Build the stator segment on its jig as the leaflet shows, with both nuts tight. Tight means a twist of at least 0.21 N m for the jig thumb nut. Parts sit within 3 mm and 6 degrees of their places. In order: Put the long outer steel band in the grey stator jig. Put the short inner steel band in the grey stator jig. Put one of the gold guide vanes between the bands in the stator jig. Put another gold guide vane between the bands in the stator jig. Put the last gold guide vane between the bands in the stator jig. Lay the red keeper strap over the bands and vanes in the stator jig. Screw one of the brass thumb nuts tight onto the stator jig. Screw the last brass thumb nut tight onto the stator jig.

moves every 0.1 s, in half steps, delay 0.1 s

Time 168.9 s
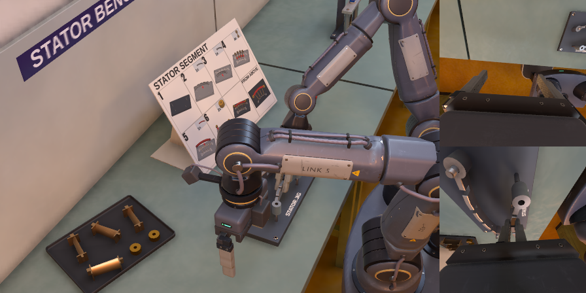C539 R525747503478586455590500456009e594648558 L502691412500600500544500590110e579642408

hold
R502498503
hold
hold
hold
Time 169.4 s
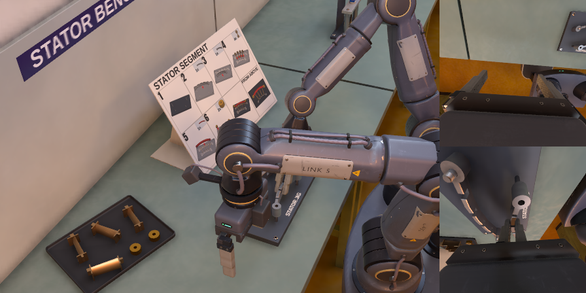C539 R525747504478586455590500456009e593648558 L502691412500600500544500590110e579642408

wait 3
R502498503
R503500505
R504500502
R503502500
R503504500
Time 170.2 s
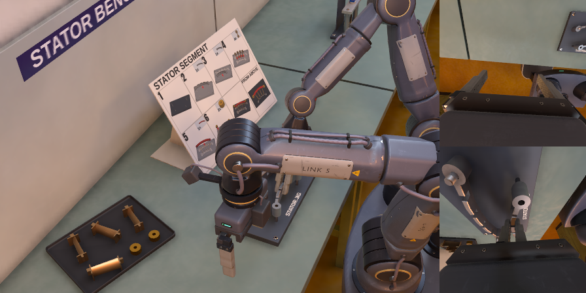C539 R525748504478586455590500456009e593648558 L502691412500600500544500590110e579642408

R503506500
R503506500
R503508500
R503508500
R503508500
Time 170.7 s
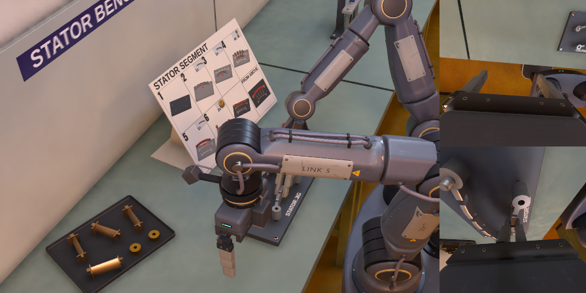C539 R525751504478586455590500456009e591649558 L502691412500600500544500590110e579642408

R503508500
R503508500
R503508500
R503508500
R503504500
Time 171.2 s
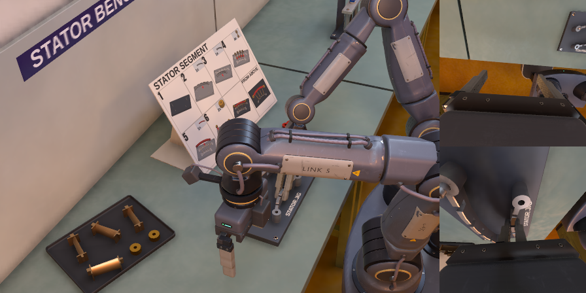C539 R525754504478586455590500456009e589650559 L502691412500600500544500590110e579642408

R503500500
R503498500500500500500
hold
hold
R503500500500500500515
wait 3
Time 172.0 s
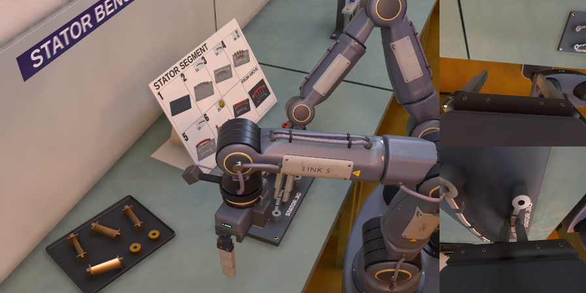C539 R525754504478587455590500456024e589651559 L502691412500600500544500590110e579642408

hold
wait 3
R503478500 L487506509500496503460
R503456500 L468518520499490506460
R505430507504502499500 L444530532497484510460
R507416517508502497500 L427538540495482513500
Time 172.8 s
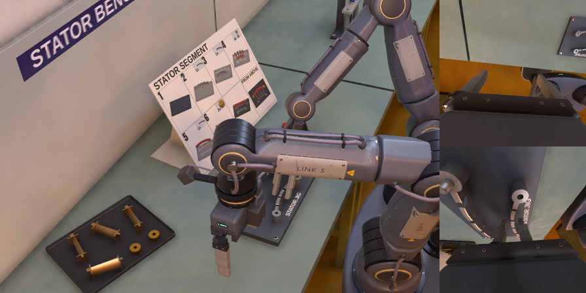C539 R525748504478587456590500456024e595647557 L497694415498600499540502592110e574642408

R513418545511502495500 L418544546496480515500
R521438571513502493500 L416544548496478515460
R527458589513502493500 L416544548494478516460
R528474598513502491500 L416544548493478515460
R529486602515502490500 L416542548493478515471
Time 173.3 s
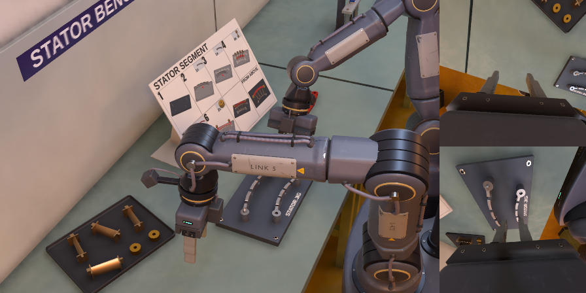C539 R530731521481592466589501454024e611644557 L474706427486599492520511597045e555644412

R527492603514502492500 L417542545493478515500
R529492602514502492500 L418542544492478516500
R530492604514502492500 L417544545492478516500
R530492604514502492500 L415544546490476514500
R530494604516502491500 L417544545490476514500
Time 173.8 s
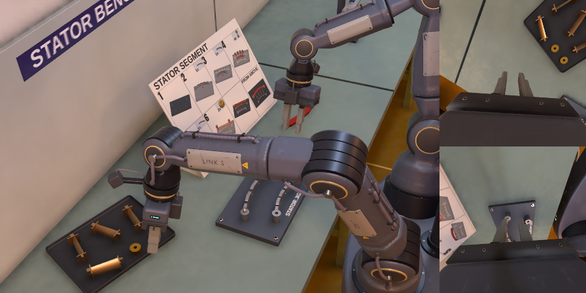C539 R536728549488597478588500452024e617644558 L450719439477596481498519598024e532651422

R527494603516502491500 L418542544489478513500
R528492605516502491500 L415544543489478513500
R530492604514504492500 L417546545489478513500
R532490603513504491500 L421550541489478513500
R527492593513502491500 L439556531488480511500
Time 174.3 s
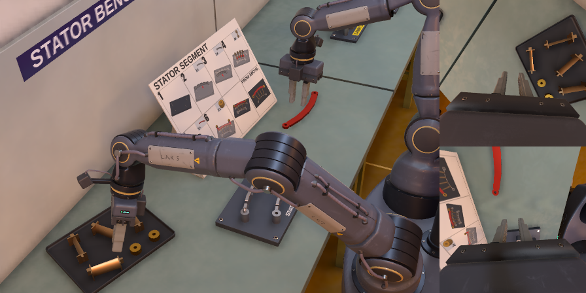C539 R543727578495599491586500449024e618644559 L427732451474591467475527593024e512667440

R523494580513502493500 L456562521490482510500
R517494559509502496500 L477554509495488506500
R514494537507500495500 L496536501
R507496517 L502518499
hold
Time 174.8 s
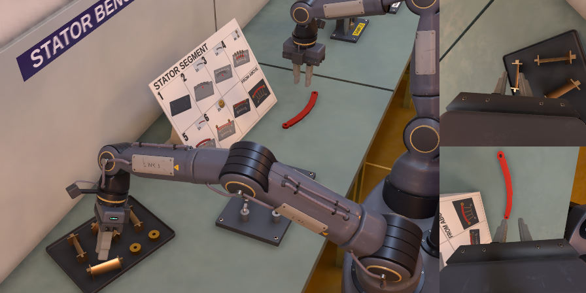C539 R548725595500600500586500449024e616645561 L419745455474587458463531588024e505677448

R502500499
hold
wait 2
L503498498
R500498497
hold
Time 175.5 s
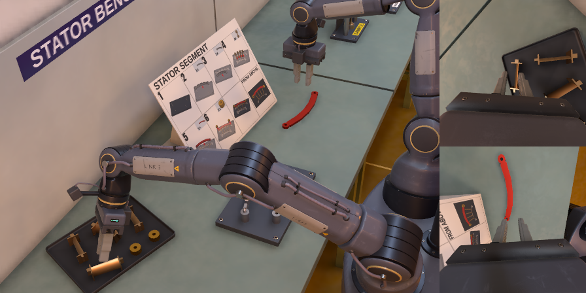C539 R548725595500600500586500449024e616645561 L419745455473587459464531588024e505677448

hold
hold
L500512497498500501500
L499528496
L500538497
L500536497
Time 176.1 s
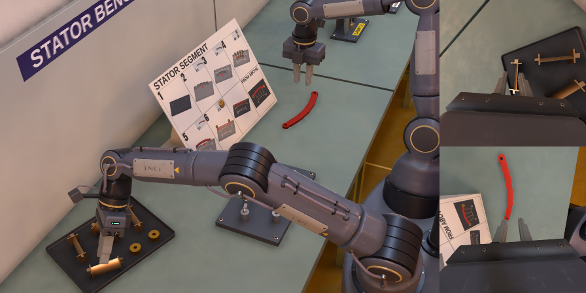C539 R548725595500600500586500449024e616645561 L419749454473587458463531588024e504678448

L502528499
L502520499
L502510499
hold
hold
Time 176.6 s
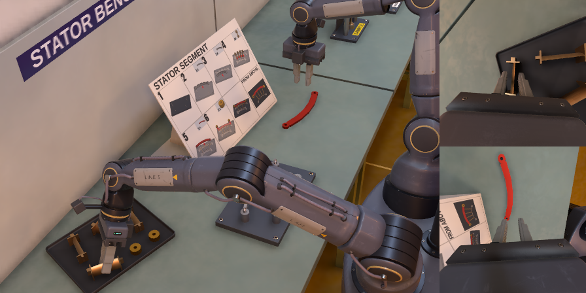C539 R548725595500600500586500449024e616645561 L419755454473587458463531588024e503680449

L503498500500498500476
hold
hold
hold
hold
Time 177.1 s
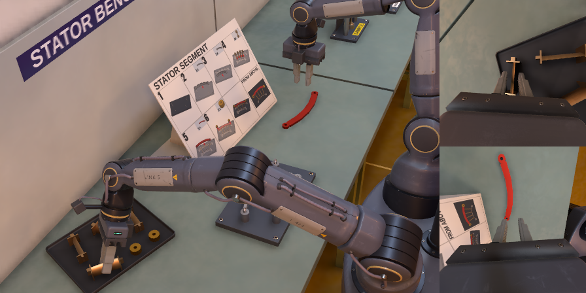C539 R548725595500600500586500449024e616645561 L419755454474587458463531587011e503680449

hold
hold
hold
L502476499e503496493
L504450499501502502500e507482490
L515424504501506502500e521462488
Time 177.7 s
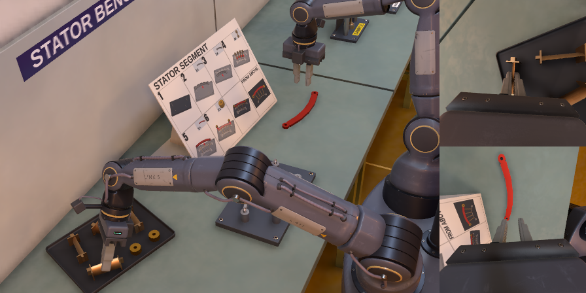C539 R548725595500600500586500449024e616645561 L419752454473587458463531587004e504678448

L531410512500510500500
L559424524500514500500
L584450536499516498500
L598474541499516498500
L603488544500516500500
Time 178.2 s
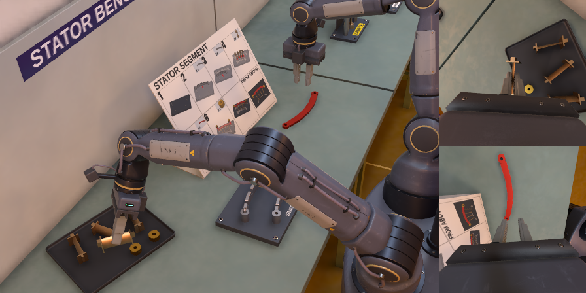C539 R548725595500600500586500449024e616645561 L433735461468586461473531591004e518661443

L605496543500516500500
L602498543499516498500
L605500543500518497500
L603500544502518499500
L602500543500516500500
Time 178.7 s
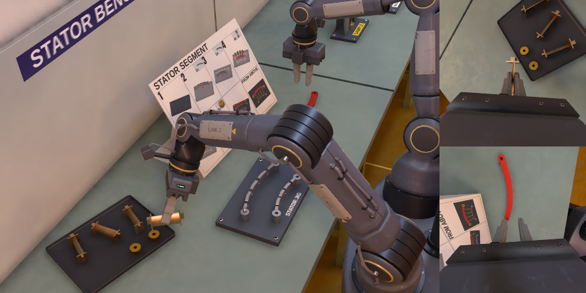C539 R548725595500600500586500449024e616645561 L461734473462586467489531594004e532649440

L603500544500516500500
L602500543499516498500e527486493
L605500543499516498500
L602500543500516500500
L603500544502516499500
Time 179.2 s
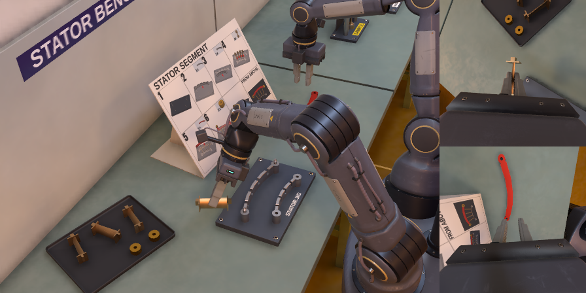C539 R548725595500600500586500449024e616645561 L488735486457586473503532595004e541645439

L598506541500516497500
L590516537499516498500
L567532528500514500500
L540542515500510500500
L519540506
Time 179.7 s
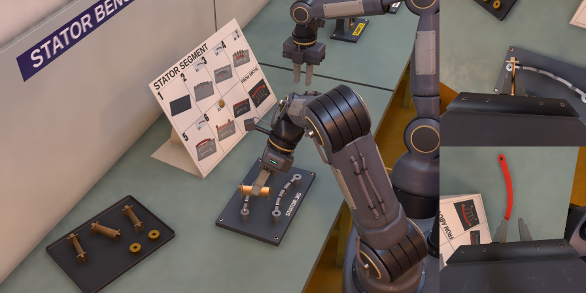C539 R548725595500600500586500449024e615645561 L510740496454586479517532593004e544644445

L506530501502502499500
L502516499
hold
hold
hold
hold
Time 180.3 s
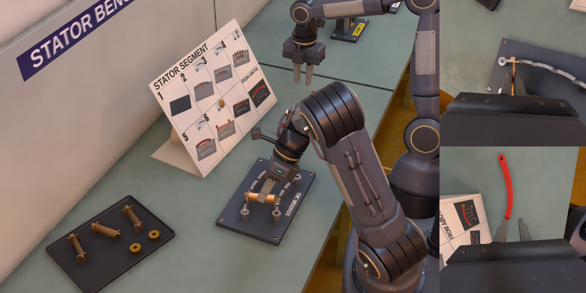C539 R548725595500600500586500449024e616645561 L512745496454587480519531593004e543645447

hold
hold
L499498498
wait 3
L502496496
L504494495498500501500
L502494496
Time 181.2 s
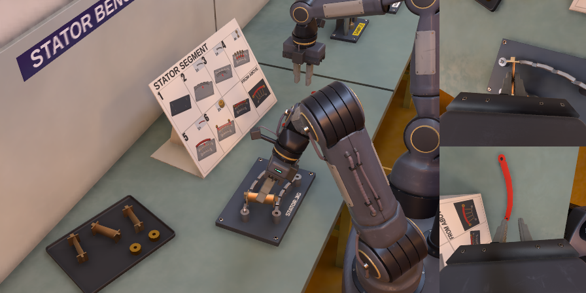C539 R548725595500600500586500449024e616645561 L512745496454586480518532593004e543645447

hold
L500500497
L502502496
L502506499
L502508499
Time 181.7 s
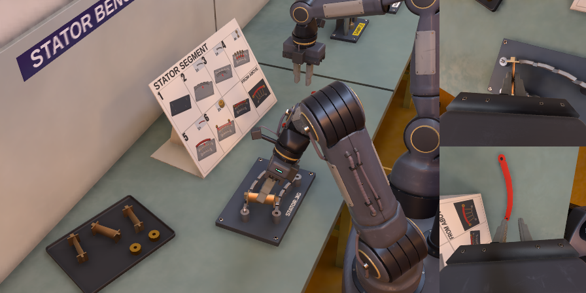C539 R548725595500600500586500449024e616645561 L512745496454586479518532593004e543645448

L502510499
L500510497
L500510497
L500510497
L502510499
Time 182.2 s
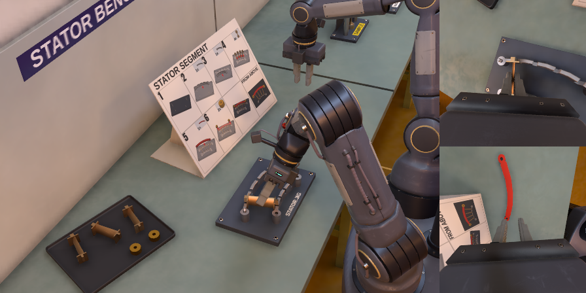C539 R548725595500600500586500449024e616645561 L512748496454586479518532593004e542646449

L502510499
L500510497
L500510497
L503510498
L503510498
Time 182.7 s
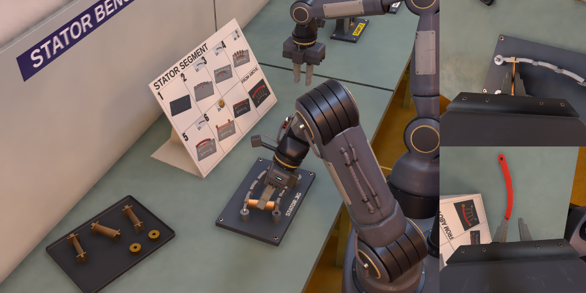C539 R548725595500600500586500449024e616645561 L512752496454586479518532593004e541647452

L500506497
L500502497
hold
hold
L500500497500500500519
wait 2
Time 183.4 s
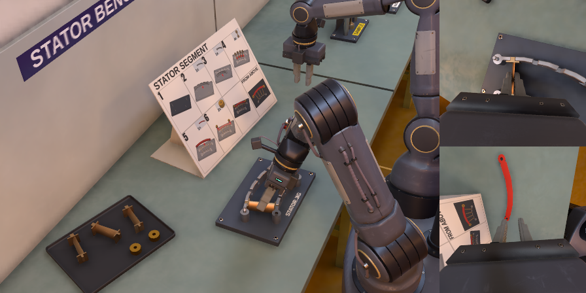C539 R548725595500600500586500449024e616645561 L512752496454586480518532593004e540647452

hold
hold
hold
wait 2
L502478499
L499454498
